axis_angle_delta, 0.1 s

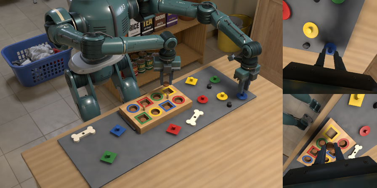R 425 79 119, 0 0 -100, 57 82 0, 26. L 610 374 58, 0 0 -100, 0 100 0, 27. Base. Camera 1353 -683 1073, -63 43 -65, 57 82 -2

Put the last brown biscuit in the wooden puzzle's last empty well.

right position: -1.3 2.3 -2.6; rotation: 0.99 -0.01 -0.10 0.3; gripper: 2.3
left position: 0.0 0.0 0.0
base: 0.0 0.0 0.0
